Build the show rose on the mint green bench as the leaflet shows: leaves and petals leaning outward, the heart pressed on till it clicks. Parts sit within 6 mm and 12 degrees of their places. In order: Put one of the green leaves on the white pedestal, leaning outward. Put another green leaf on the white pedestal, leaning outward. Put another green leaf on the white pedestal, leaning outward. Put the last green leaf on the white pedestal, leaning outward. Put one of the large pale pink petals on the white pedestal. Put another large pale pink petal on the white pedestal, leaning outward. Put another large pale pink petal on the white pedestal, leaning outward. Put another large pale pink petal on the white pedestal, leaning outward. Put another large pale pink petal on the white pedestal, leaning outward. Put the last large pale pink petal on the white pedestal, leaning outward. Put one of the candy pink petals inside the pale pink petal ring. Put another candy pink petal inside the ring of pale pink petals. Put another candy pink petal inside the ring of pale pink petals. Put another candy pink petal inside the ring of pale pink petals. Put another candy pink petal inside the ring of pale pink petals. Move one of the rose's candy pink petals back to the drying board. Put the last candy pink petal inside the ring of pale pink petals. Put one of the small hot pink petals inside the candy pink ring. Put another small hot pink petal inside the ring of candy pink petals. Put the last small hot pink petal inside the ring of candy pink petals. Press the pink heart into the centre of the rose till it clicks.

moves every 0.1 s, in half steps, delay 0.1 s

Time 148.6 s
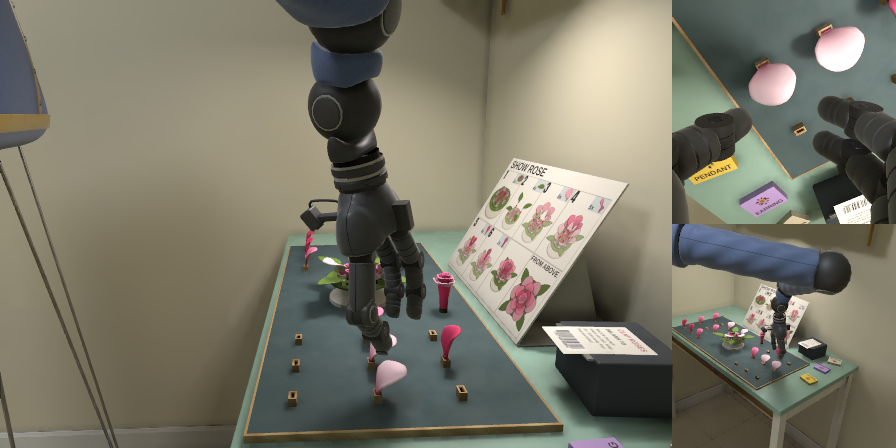C514 R517568379522597510548480586050t500463676i515535678m485535678e455441282

R498518500
R498504502500500500500
hold
hold
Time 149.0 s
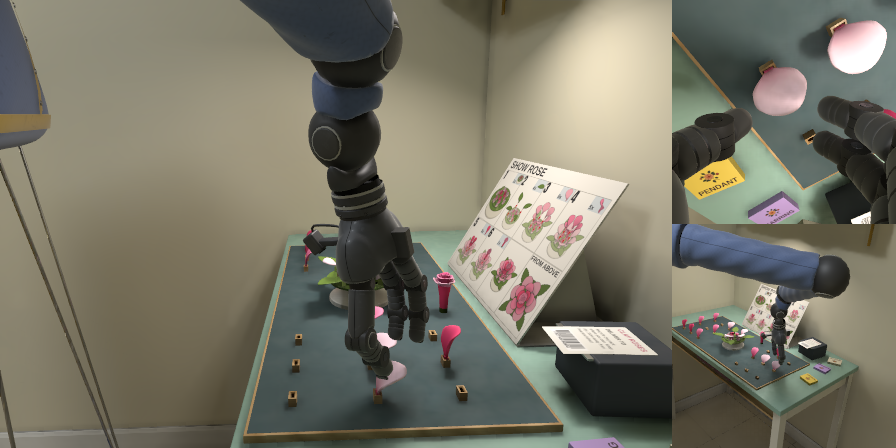C514 R518574379522597509550481585050t500463676i515535678m485535678e456444283

hold
hold
hold
R498494502
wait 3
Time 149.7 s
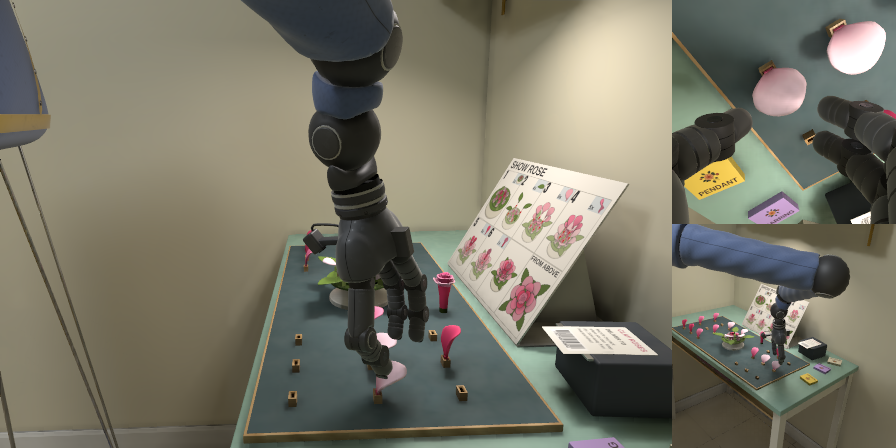C514 R518573379522597509550481585050t500463676i515535678m485535678e456444283

R498504502t500497500i500502500m500503500
R497514503
R497526503498500500500t500498500
R497532503m500501500
R498528502
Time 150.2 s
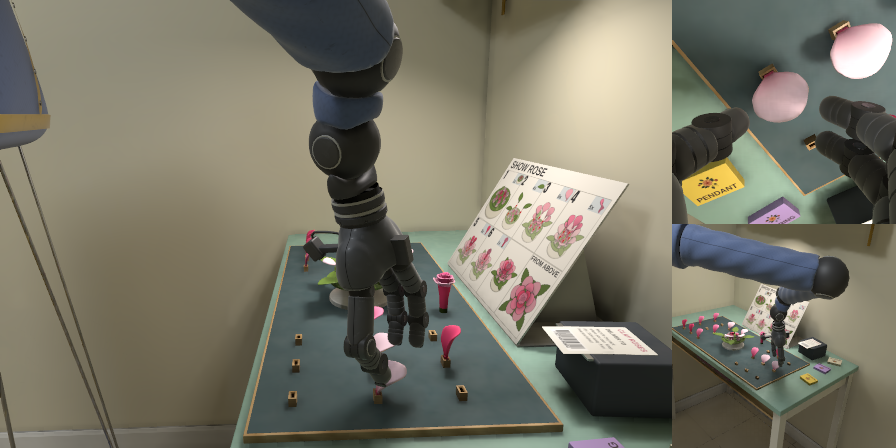C514 R517577379522597509550481585054t500461676i515537678m485537678e457445284

R498520502
R496512501
R498504502e503498503
hold
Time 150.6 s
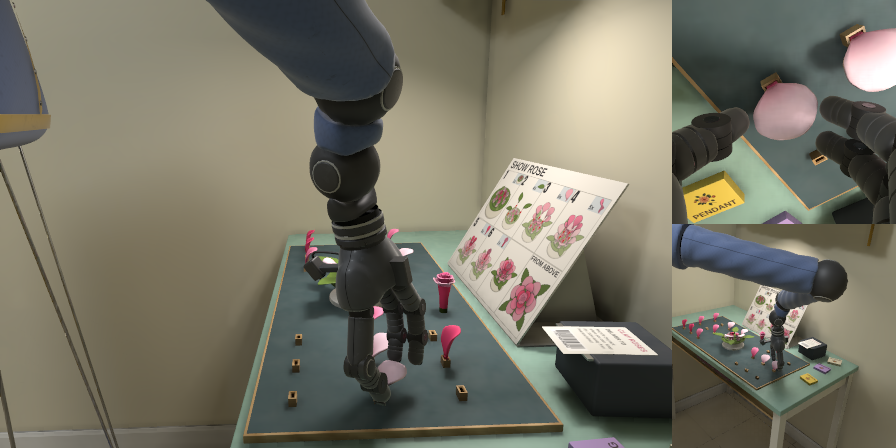C514 R517582379522597508550482585054t500461676i515537678m485538678e458448285

R498496502
hold
hold
Rt500504500i500495500m500496500
R498498500t500505500m500495500
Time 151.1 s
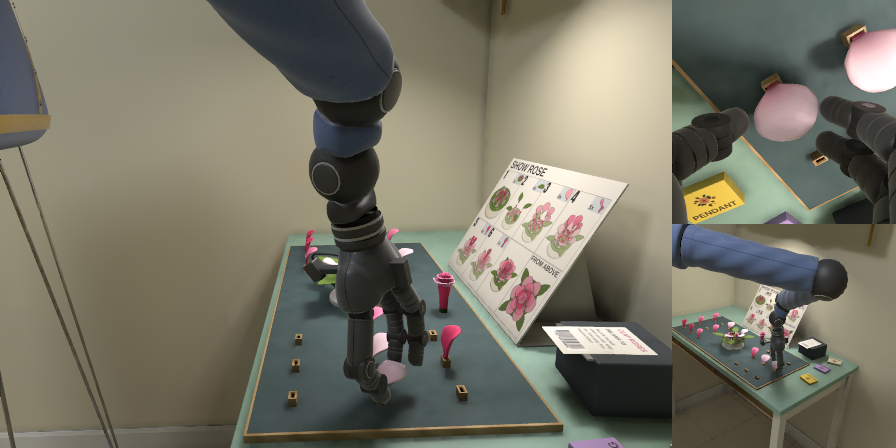C514 R517583379522597508550481585054t500461676i515537678m485538678e458447286

Ri500494500m500495500
Rt500505500i500499500m500495500
Rt500501500i500497499m500499500
Rt500504499i500495498m500498499
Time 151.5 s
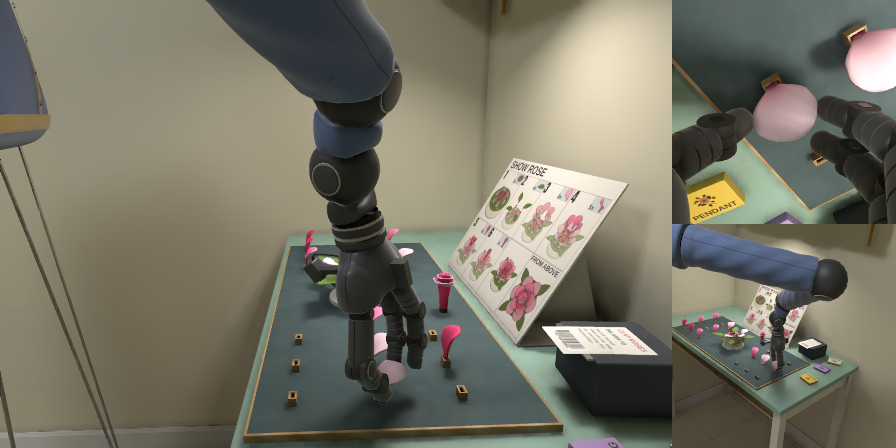C514 R518583379522597509550481585046t500465677i515534679m485532678e458447285

Rt500506498i500492498m500497499
Rt500507498
Rt500508498i500492498m500496499
Ri500492499
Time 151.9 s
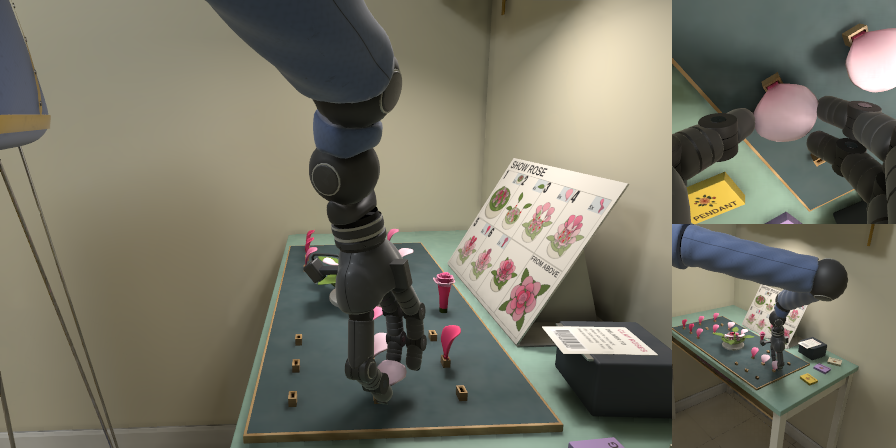C514 R517583379522597508550481585043t500466676i515534678m485529677e458447285

Ri500491499
hold
Ri500490498
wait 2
R497494503497502497500
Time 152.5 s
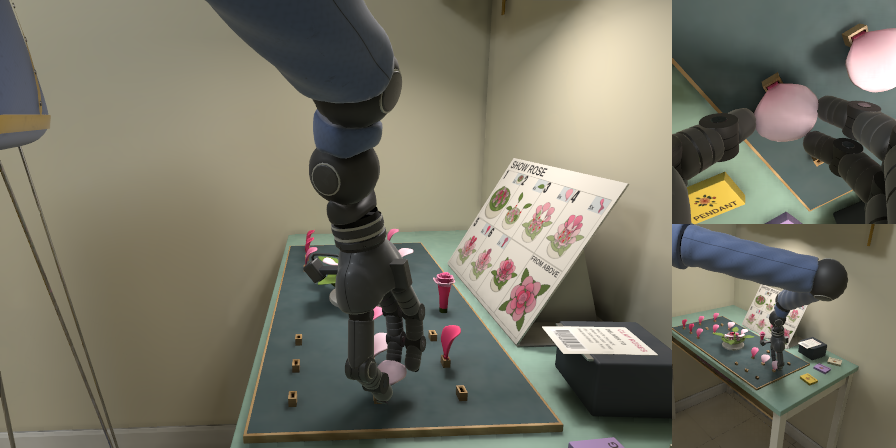C514 R517583379522597508550481585041t500467676i515534679m485527676e458447285

R495492503495504495500
R495486503497502495500
R496478501
R498464502500488500500
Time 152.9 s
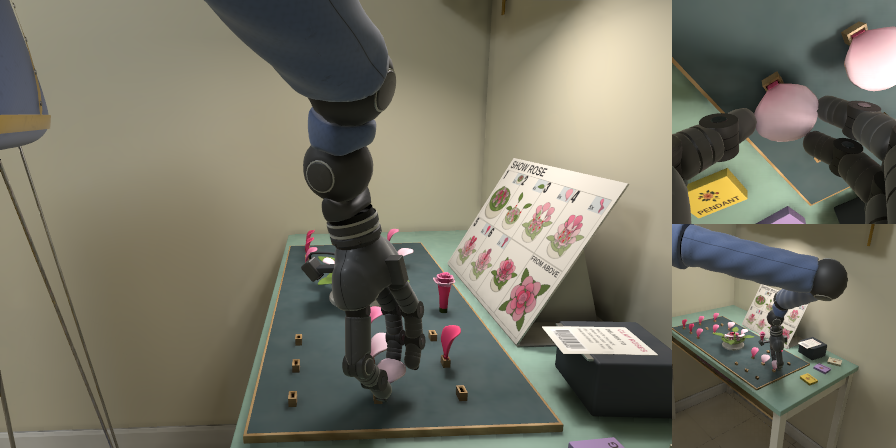C514 R517582379525597506551482584041t500467676i515534678m485527676e458447286

R498452500500476500500
R498432500500468502500
R497414503498464502500
R497408522498462502500e492464488
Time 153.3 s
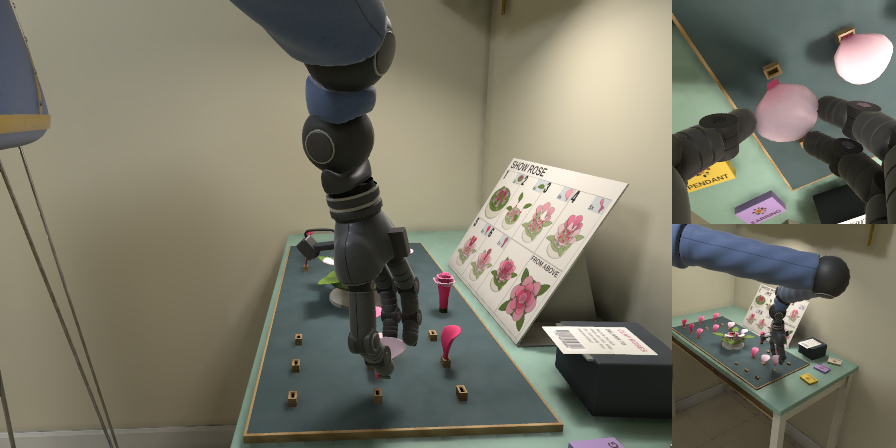C514 R517572379523597510537482591041t500467676i515534678m485527676e455443282

R491416543499462504500e509470506
R487448573499462504500e533484527
R482482596497462503500e557498551
R480494606498462502500e564504565
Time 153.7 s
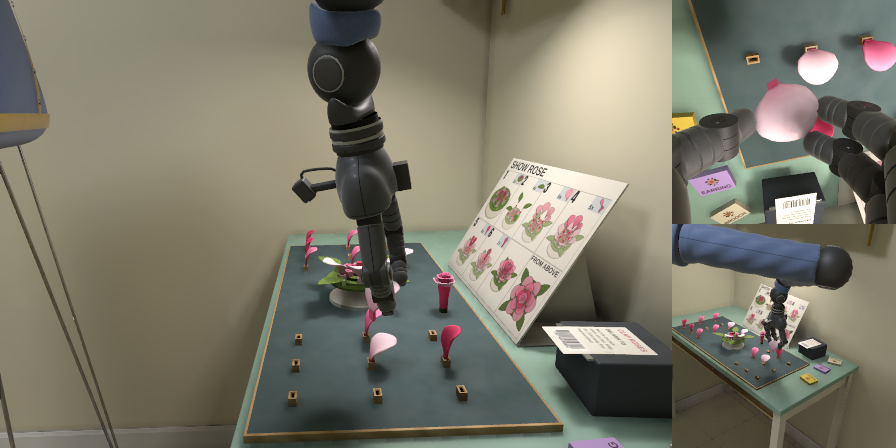C514 R515556388519597515511483598041t500467676i515534678m485527676e457437283

R480498606498464502500e562506564
R478498604500464502500e558508565
R476496605500462502500e558506572
R476496605500462502500e558504576
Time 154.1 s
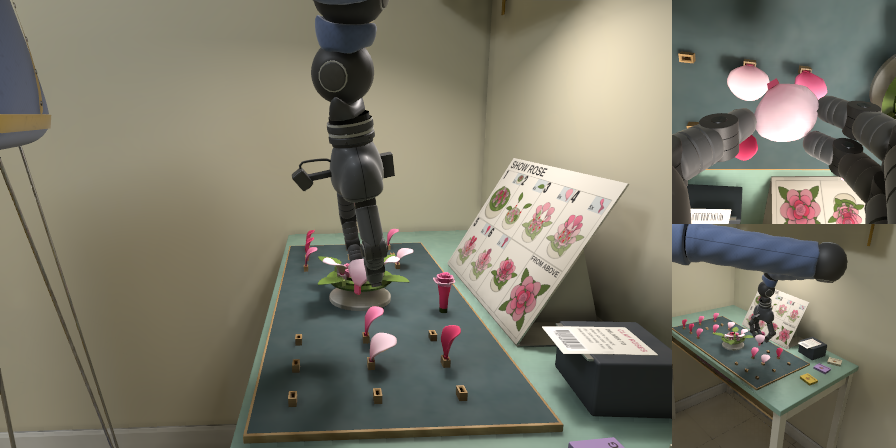C514 R512556410513598518484484597041t500467676i515534678m485527676e471438298

R478496606498462500500e557504580
R478496606498462500500e554506583
R478496606500462502500e551502587
R480496604500464502500
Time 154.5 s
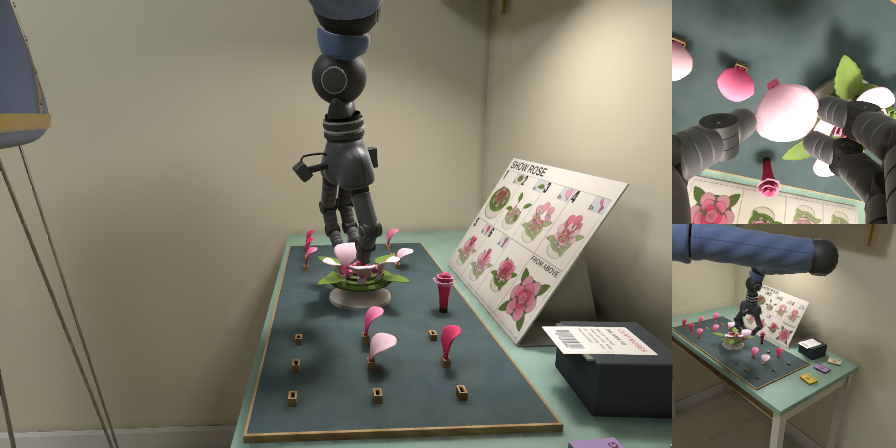C514 R507556433507598519457486589041t500467676i515534678m485527676e484438316

R478496604498462500500
R478496606498462500500
R478496604500464500500e538502602
R480496596500464500500e531496593
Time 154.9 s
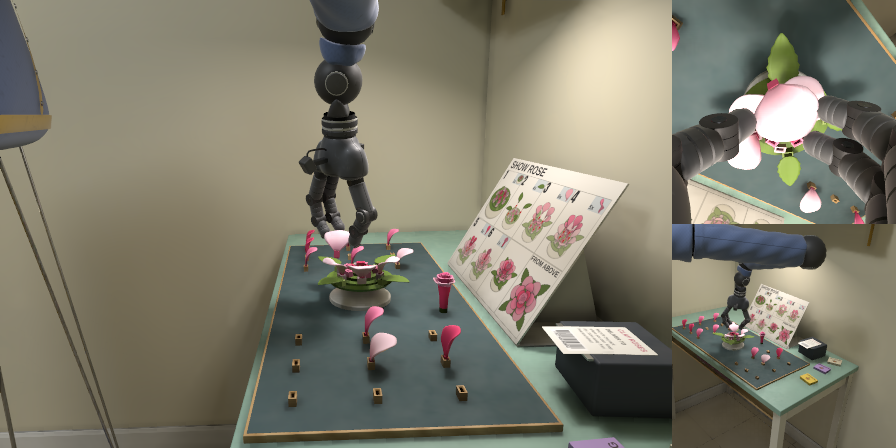C514 R503556455501598519434486573041t500467676i515534678m485527676e494439337

R482496584498462500500e526498589
R488498559498462500500e518498569
R491498535500460500500e511494545
R495498515500450498500e506490528
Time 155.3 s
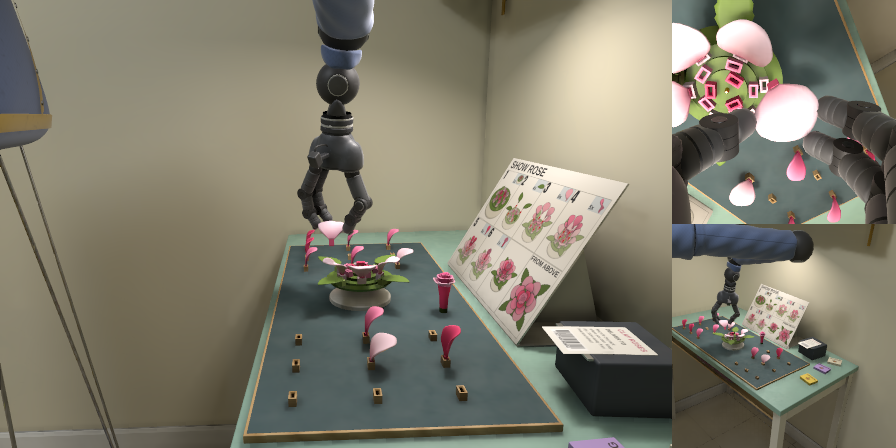C514 R499556473495598517416487552041t500467676i515534678m485527676e500437356

R497496505500438498500e505484524
R500496502500424500500
R500496502500414500500
R501496504500416500500e509470545
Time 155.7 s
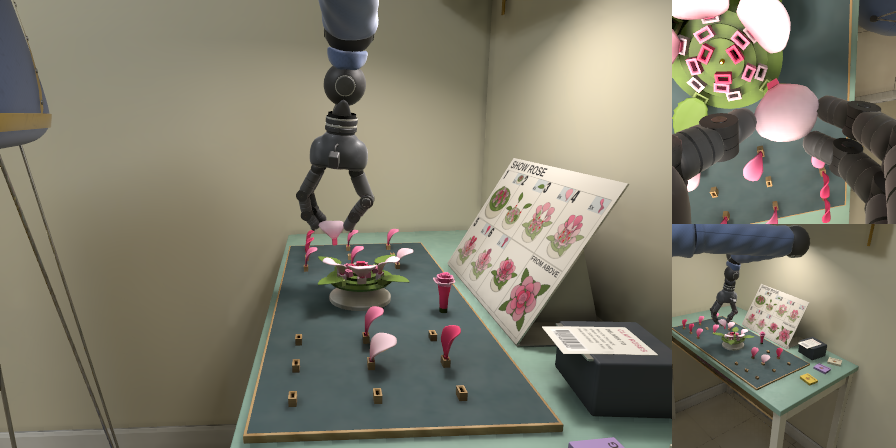C514 R499556474489598513401487509041t500467676i515534678m485527676e501434363

R497500503500428500500
R500504502503450507500
R498510500503468513500
R500508500502486509500
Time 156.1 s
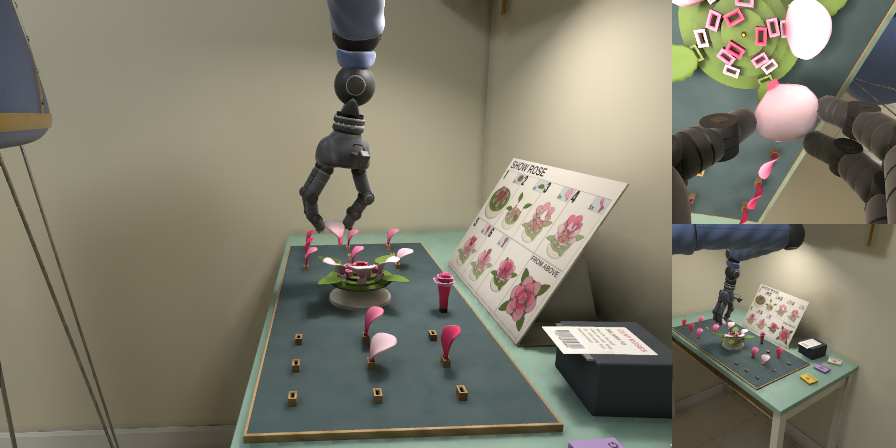C514 R499556475481598507410486458041t500467676i515534678m485527676e503429371

hold
R498498502500500500500
hold
hold
hold
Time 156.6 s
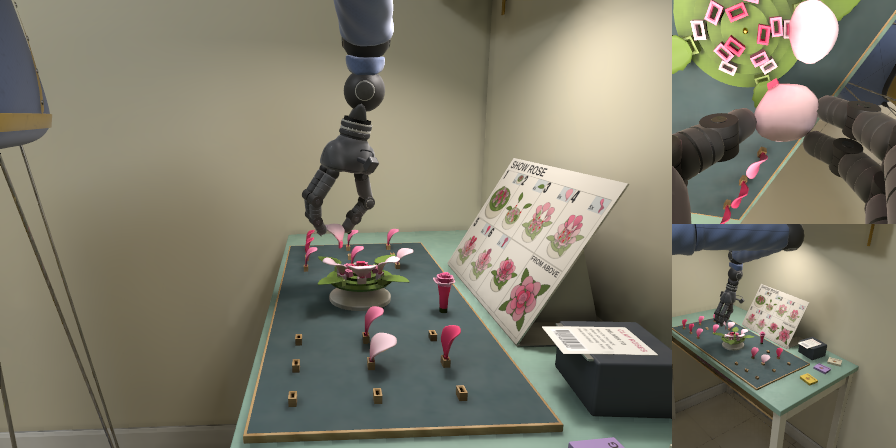C514 R499558474477597506414483452041t500467676i515534678m485527676e503430372

hold
hold
R496498501
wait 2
R498498502
hold
R498502500
R498510500
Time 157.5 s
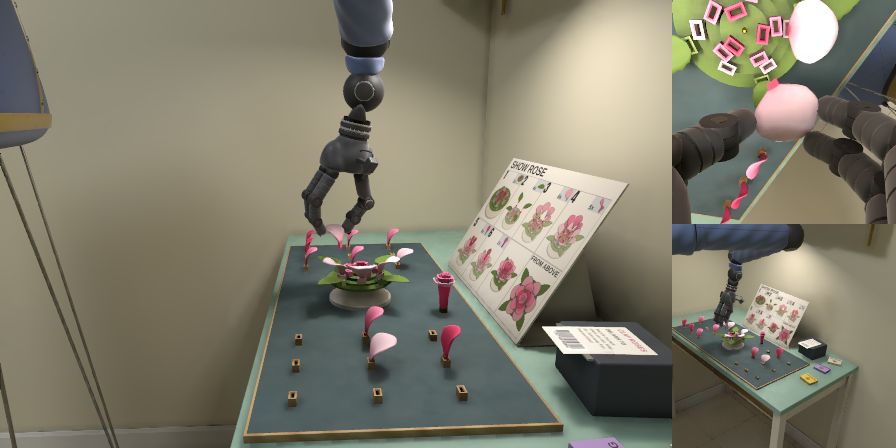C514 R499558474477597506414483452041t500467676i515534678m485527676e503430372

R498522502
R498534502
R498534502
R498526500
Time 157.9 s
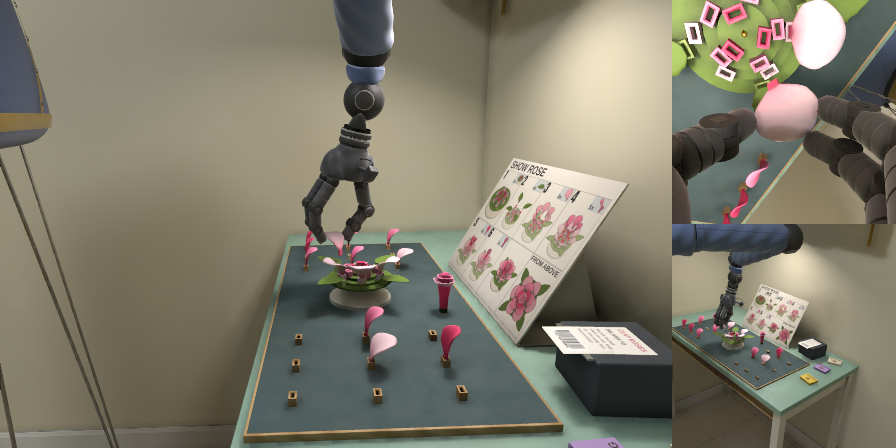C514 R499563474477597506414483452041t500467676i515534678m485527676e503433372

R498516500
R498512502
R498512502500500498500
R498512502e501502506
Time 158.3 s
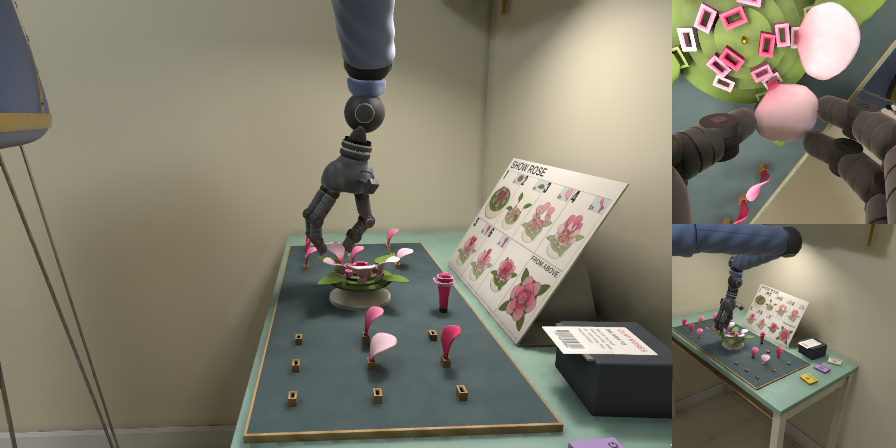C514 R499568474477597506414483452041t500467676i515534678m485527676e503436373

R498510502e501502506
R498506502498500498500e499506504
R498502500
hold
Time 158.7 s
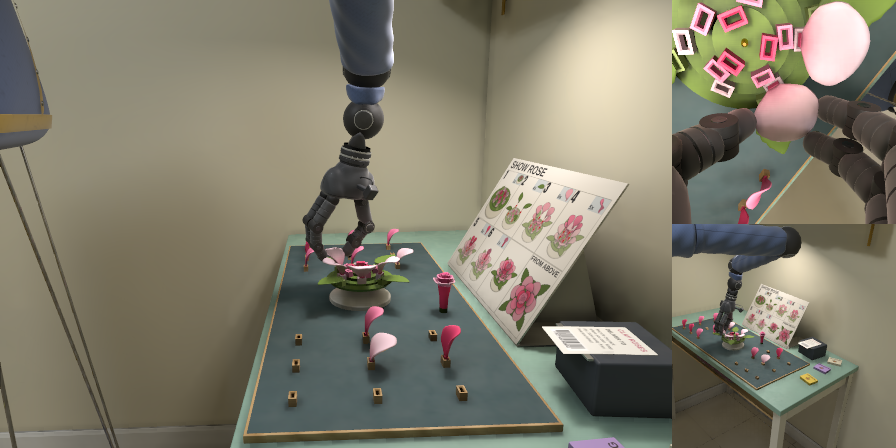C514 R499571474478597506414483452041t500467676i515534678m485527676e503437374

hold
hold
R496498501t500503499i500495499
Rt500501500i500499500
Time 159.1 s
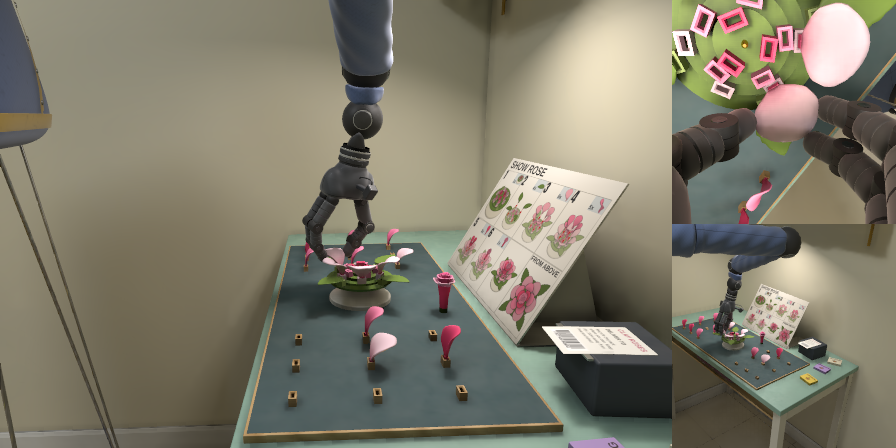C514 R499571474478597506414484452041t500467676i515534678m485527676e503437374

Rt500498500i500502500m500502500
R496498499t500497500i500503500m500503500
Rm500503500
hold
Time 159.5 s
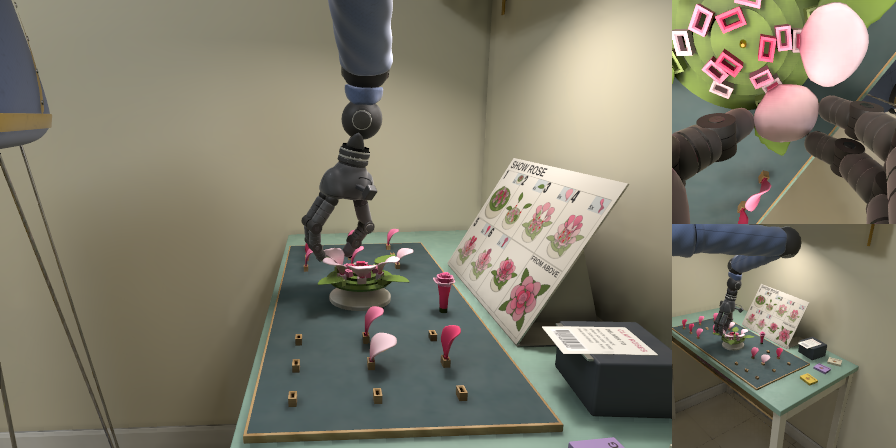C514 R499571474478597506414484452046t500464676i515536679m485529676e503437374

R498494502i500499500m500504501
R498488502m500505501
R498476502500502500500
R499466496500506500500m500503501
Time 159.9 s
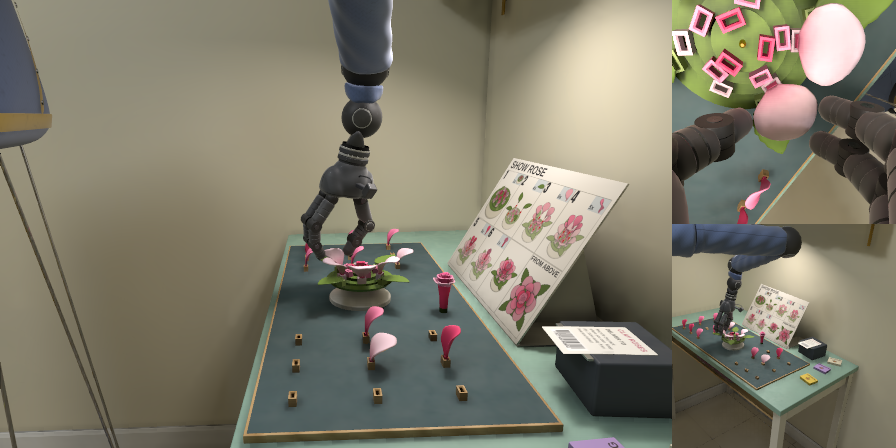C514 R499570474478597506414484453049t500464676i515536679m485533677e503437374

R504460470500528500500
R510460445500554500500
R515474421500576502500e474508374
R517490410500588502500
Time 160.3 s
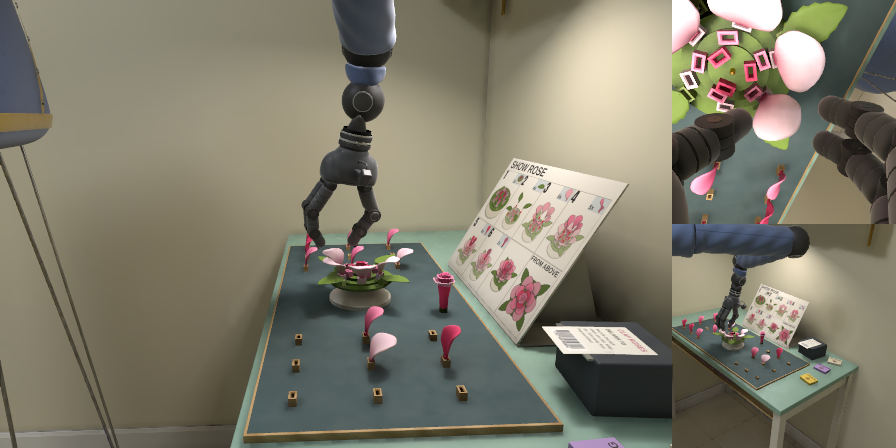C514 R501562466481597512404484478050t500464676i515536679m485535678e501435362

R520498408500590502500
R518500408500592502500
R517498410500592500500e448518381
R517498410500590500500e446512390
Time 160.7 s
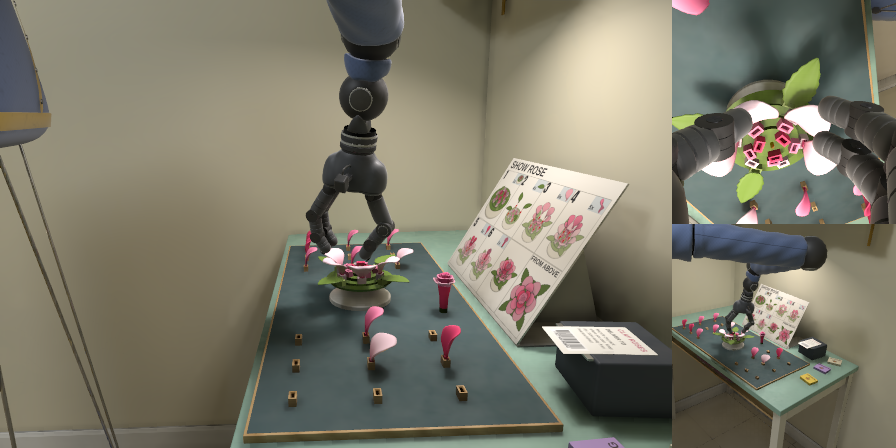C514 R506562446491597521412482544050t500463676i515536679m485535678e492439333

R517498410500592500500e444510398
R517498410502592500500
R517498410502592500500
R517498410500592500500e451506432
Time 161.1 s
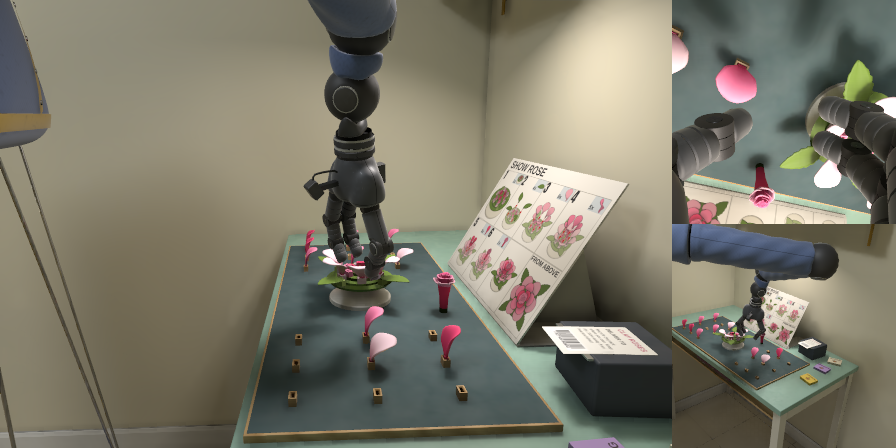C514 R510562426507597523460481590050t500463676i515536679m485535678e480441311

R519498412500590500500e458498446
R518500414500590500500
R517516422500584500500
R515534432500572500500
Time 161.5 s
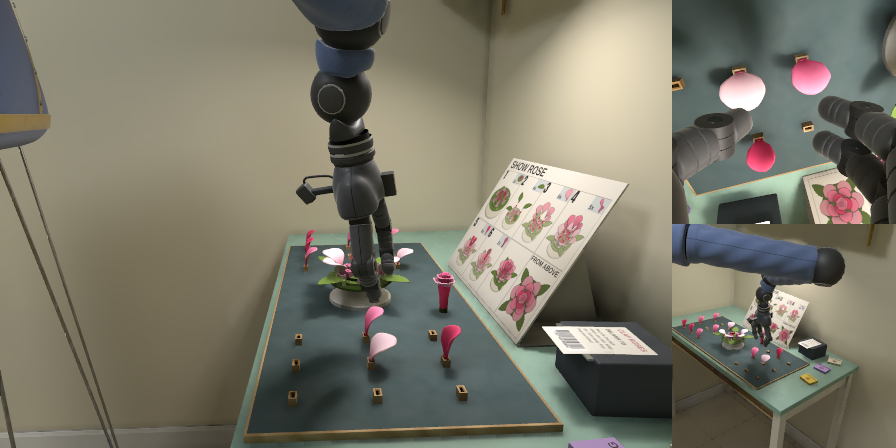C514 R515562407519597515525481595050t500463676i515536679m485535678e471442298

R507548459500544500500
R501546486
R496534499e503514507
R497516503498500498500
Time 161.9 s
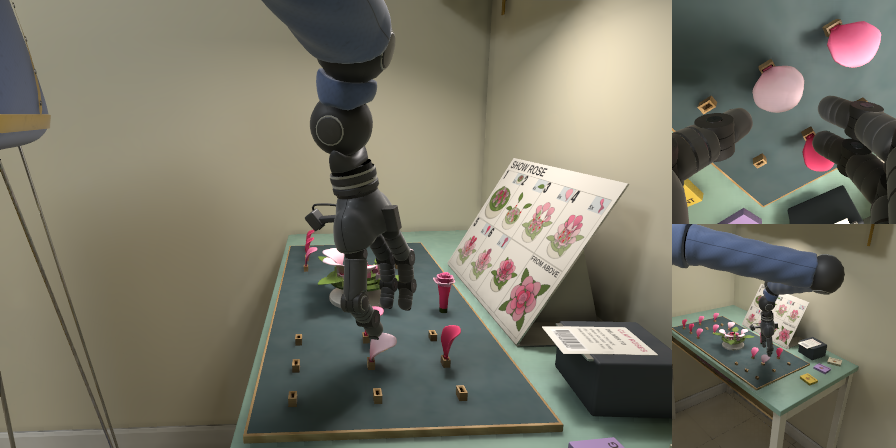C514 R517572399522597509550481584050t500463676i515536679m485535678e468446296

hold
hold
hold
hold
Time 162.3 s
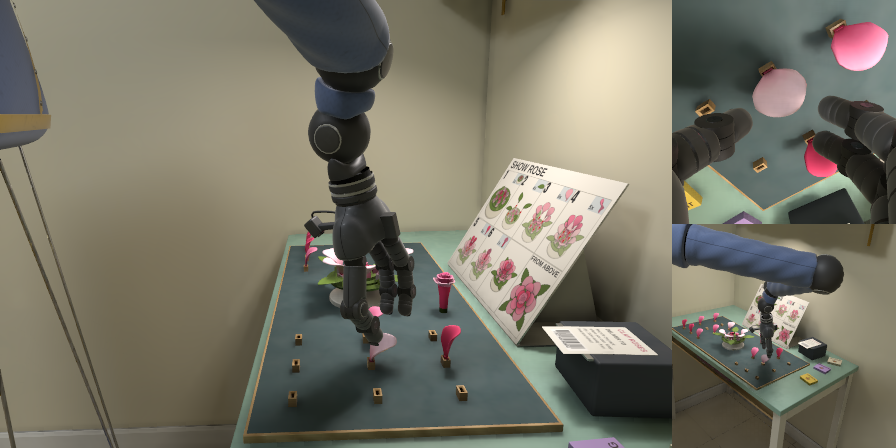C514 R517574399523597509550481584050t500463676i515536679m485535678e469447296

R498506502t500497500i500502499m500503500
R498514502
R497524503500500502500
R497530503i500501500m500501500
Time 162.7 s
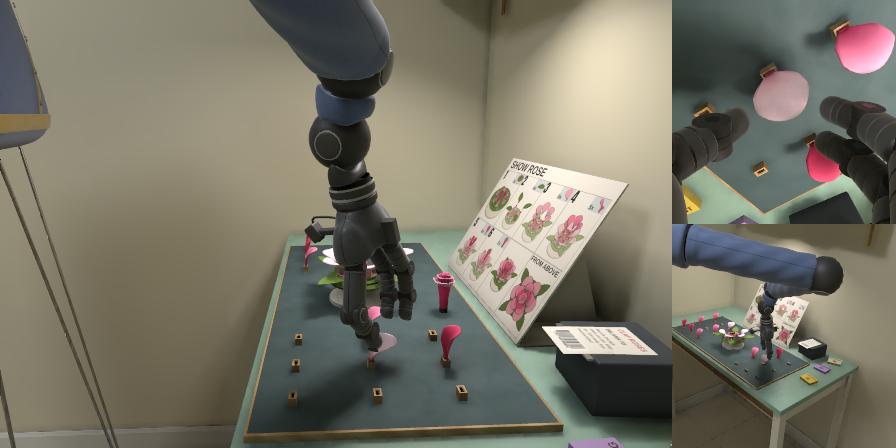C514 R517576399522597509550481585054t500461676i515537678m485537678e469448297

R500528502
R498520500
R496512501
R498506502
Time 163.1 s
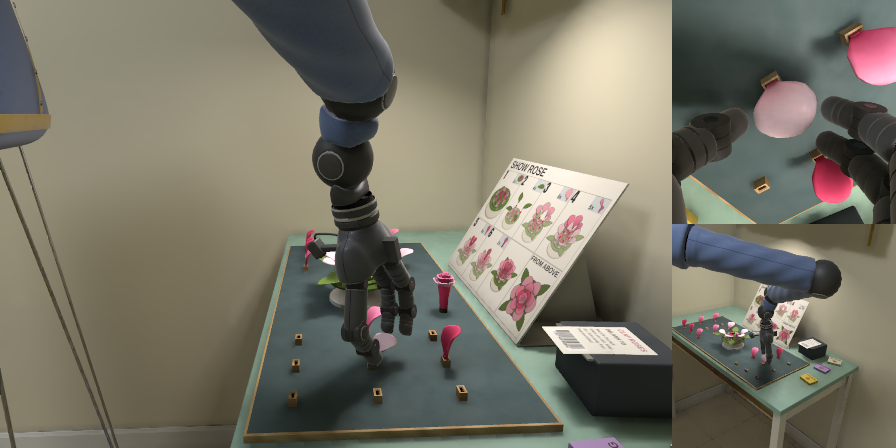C514 R517582399522597509550481585055t500461676i515538678m485538678e470451298

hold
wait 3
Rt500503500i500496500m500496500
R496496501t500504500i500495500m500495500
Rm500495500
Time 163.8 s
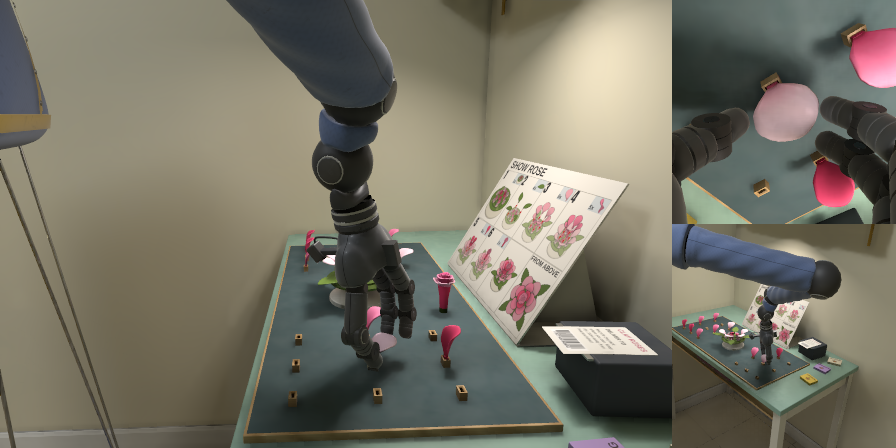C514 R517583399522597509550481585052t500462676i515536678m485536678e470452299

Rt500504500i500495500m500495500
R498496502t500504500i500501500m500496500
Rt500501500i500499500m500499500
Rt500503499i500496499m500498499
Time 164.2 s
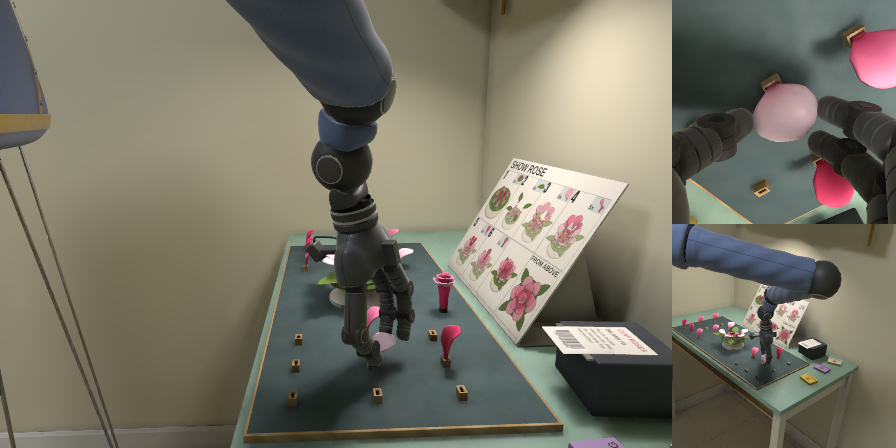C514 R517583399522597509550481585045t500465676i515535678m485531678e469451298

Rt500505499i500492499m500497499
Rt500506499m500496499
Rt500507498i500492498m500496499
hold
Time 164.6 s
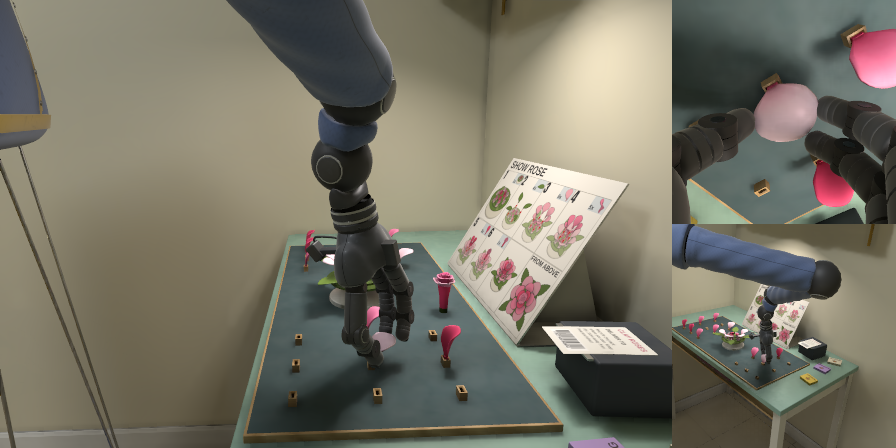C514 R517583399522597509550481585042t500466676i515534678m485528677e469451298

Rt500507499i500491499m500497500
Ri500491498
Rm500499500
hold
hold
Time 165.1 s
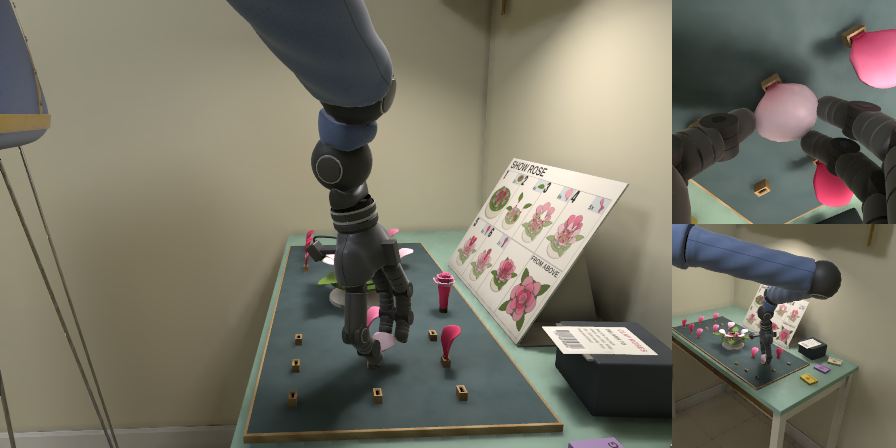C514 R517583399522597509550481585040t500467676i515533678m485525677e469451298

R498494502498504498500
R496492501497506497500
R496486501497506497500
R498478502498500500500e502486498
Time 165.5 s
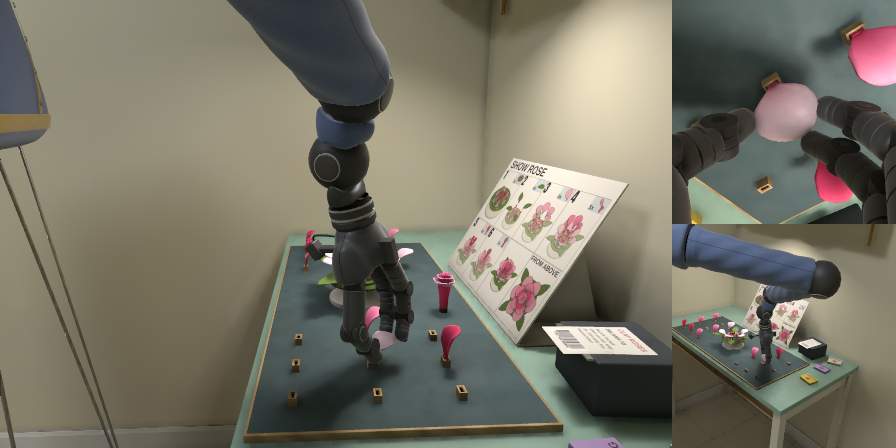C514 R517582399523597507552482583040t500467676i515533678m485525677e470451299

R498464502500488500500
R498450502500476500500
R498432500500468500500
R498416502500466502500
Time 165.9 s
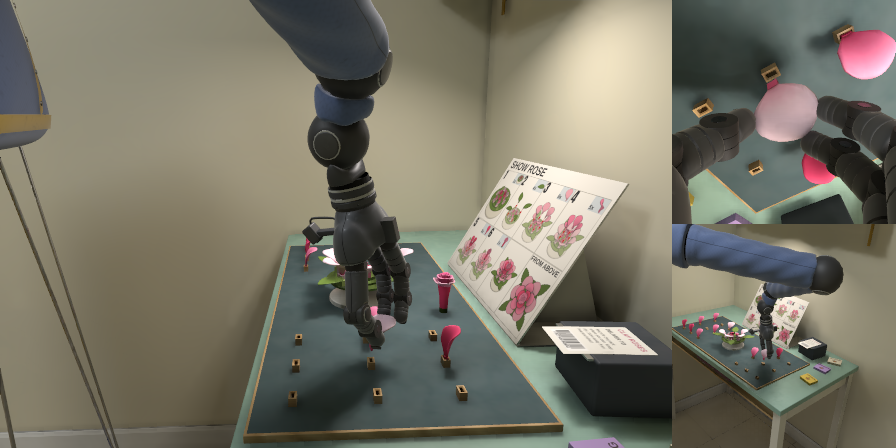C514 R517574399523597509542482589040t500467676i515533678m485525677e469448297

R499412516500464502500e493460486
R498420536500462502500e506464501
R496448565498462502500e529480529
R496476587498464500500e544498552
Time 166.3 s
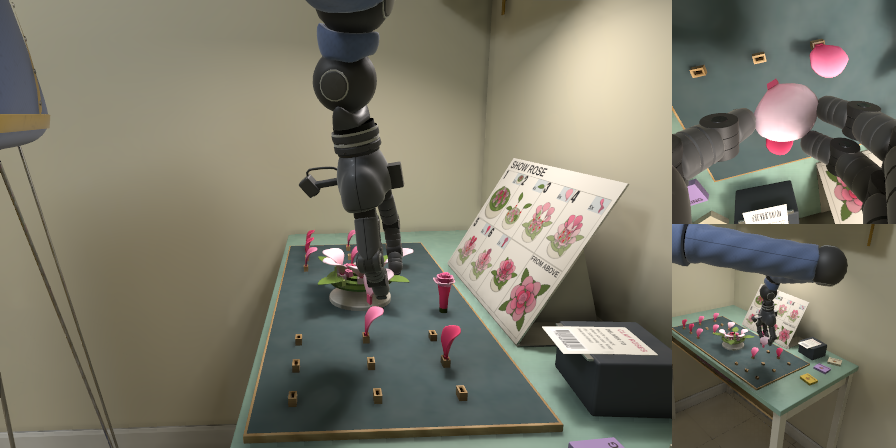C514 R517557404519597515516482597040t500467676i515533678m485525677e467440294

R494494595498464500500e550504564
R494498595500464502500e548502563
R494496597502462502500e546502565
R492496594500464500500e543506566
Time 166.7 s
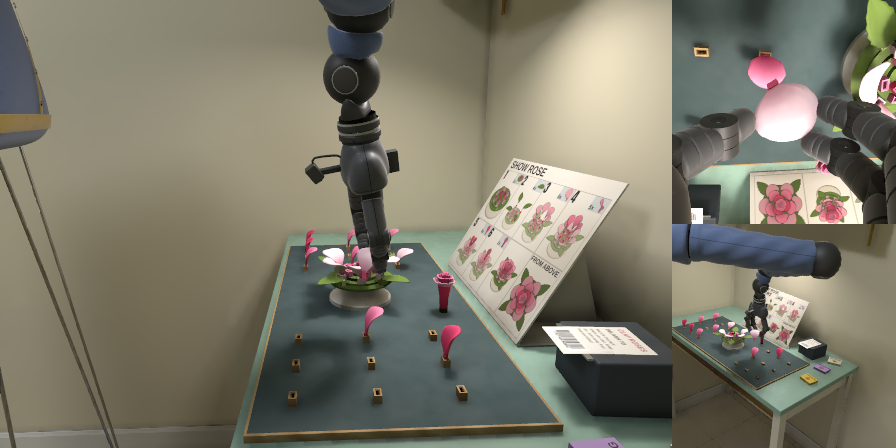C514 R516556424513597519489483598040t500467676i515533678m485525677e478439308

R493496592500464500500e542508572
R492498596500462500500e541504574
R494496595500464500500e539500576
R494496597500464500500e537502577
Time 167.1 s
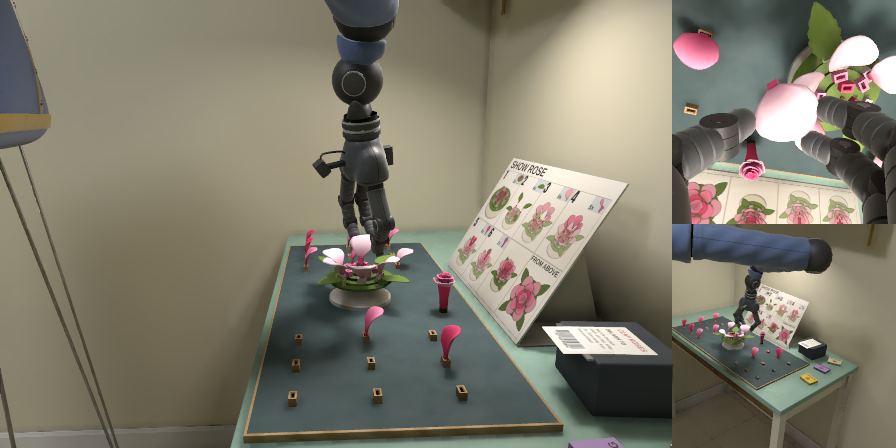C514 R515556445508597521463483591040t500467676i515533678m485525677e488439324

R494498595500464500500e535504585
R494496597500464500500e532500582
R494496595500464500500e529500586
R495498593500462500500e526504589
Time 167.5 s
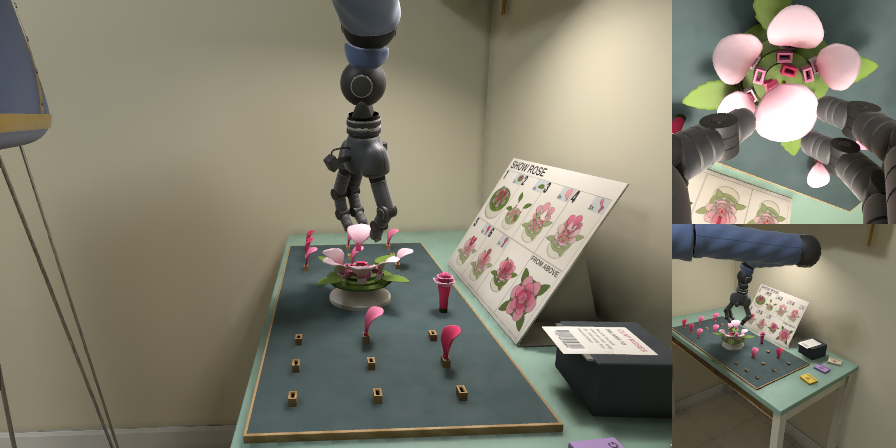C514 R514556465501597522440483578040t500467676i515533678m485525677e496439343

R494500578500464498500e519500574
R495502560502466498500
R497504534500470500500
R499504516500476500500
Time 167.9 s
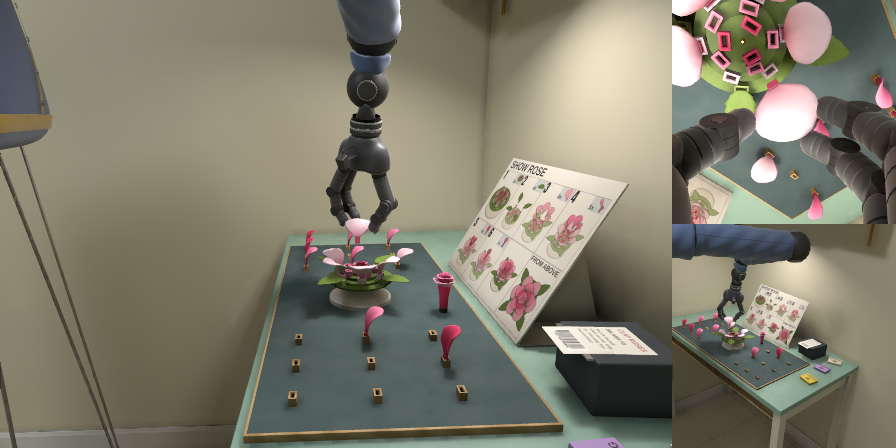C514 R513557480495597522421483559040t500467676i515533678m485525677e501438360

R499502506
hold
hold
hold
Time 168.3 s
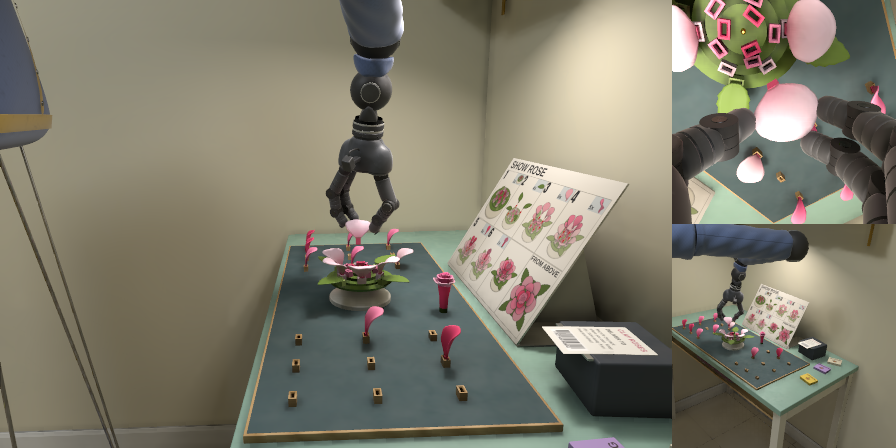C514 R513558481494597521417483553040t500467676i515533678m485525677e501438363

R498506502500498500500
R498518502
R496530499500500498500
R496536499
R496532499
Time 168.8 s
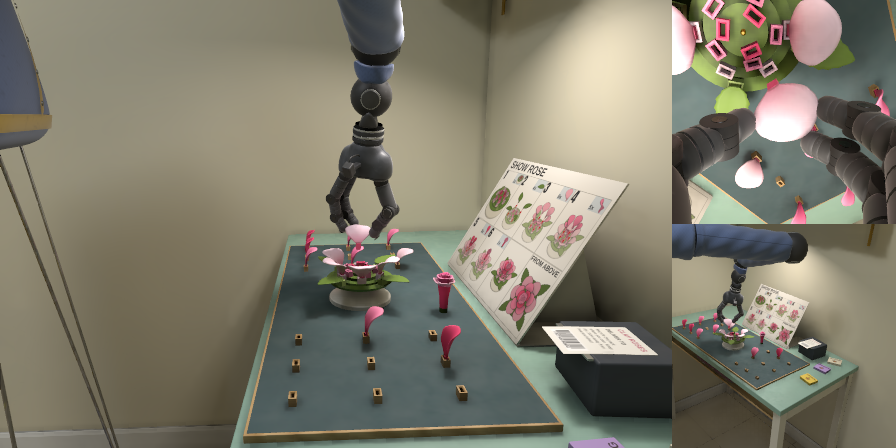C514 R513562481494597522416483552040t500467676i515533678m485525677e501441363

R498522500
R498514502
R496512501
R496512501498500500500
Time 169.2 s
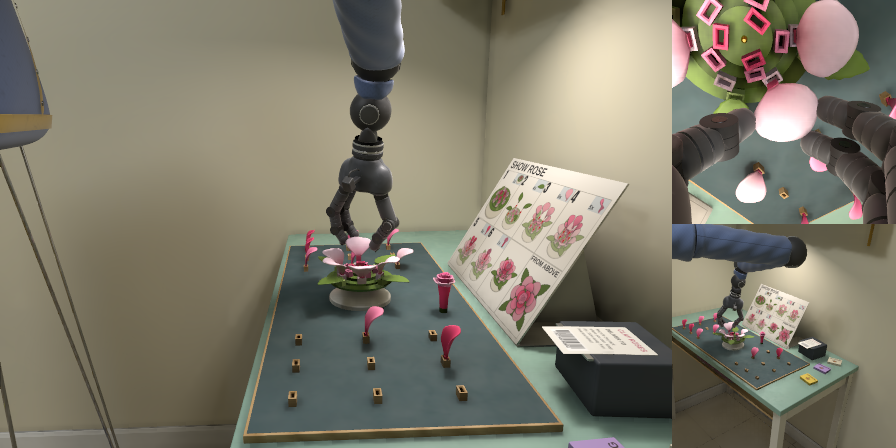C514 R513568481494597522416483552040t500467676i515533678m485525677e501445364

R498512502
R498508502
R498504502e501498504
Re501496504
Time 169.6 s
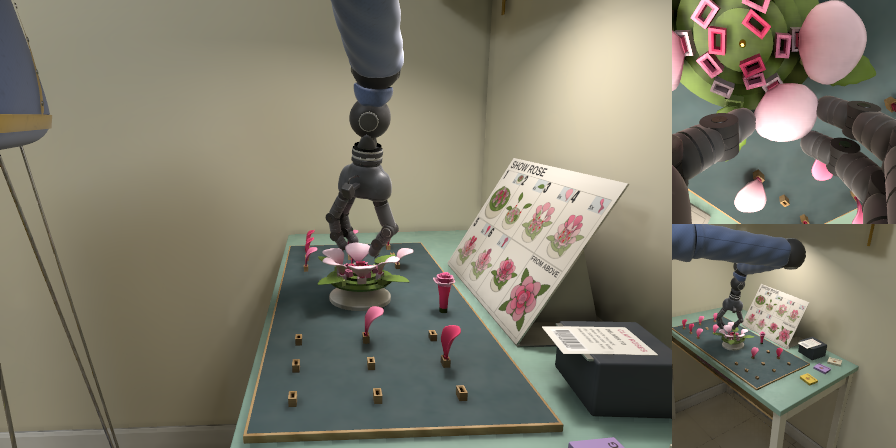C514 R513571481494598521416484552040t500467676i515533678m485525677e501446365

hold
hold
hold
Rt500504499i500496499
R496498501t500499500i500499500
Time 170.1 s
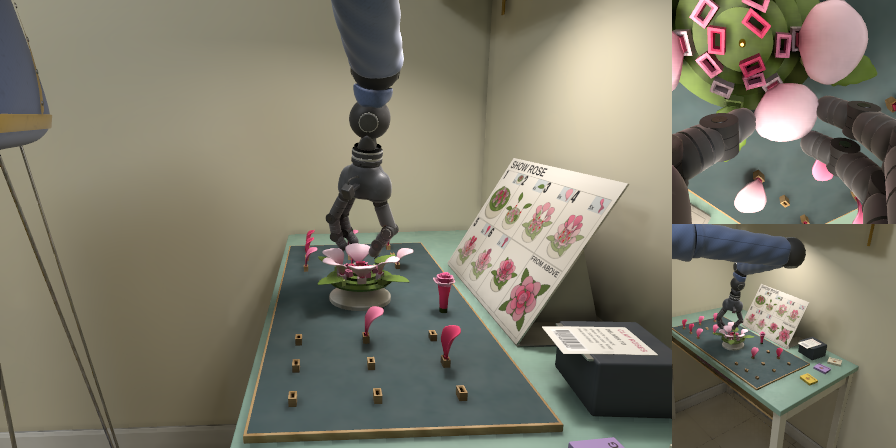C514 R513571481494598521416484552040t500467676i515533678m485525677e501445365

Rt500498500i500501500m500502500
Rt500497500i500503500m500503500
Rt500497500i500503500m500504500
Rt500498500
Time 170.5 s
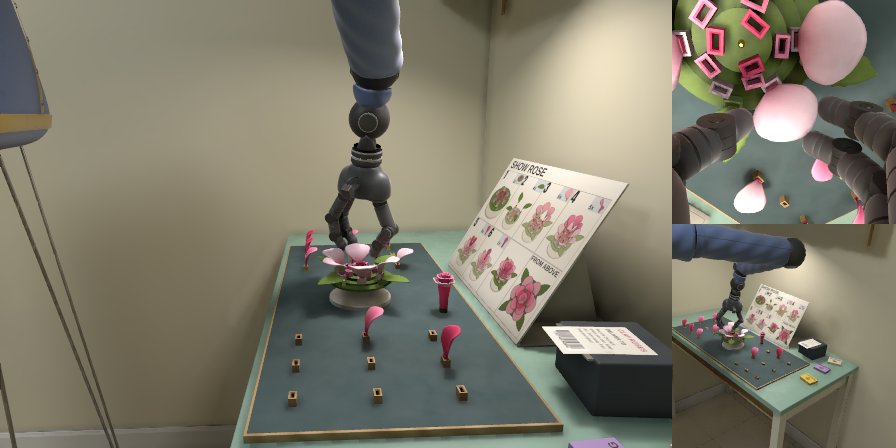C514 R513571481494598521416484552045t500464677i515536678m485527677e501445365

R498494502i500499500m500506501
R498488502m500506501
R499476504
R503466507498506500500m500503501
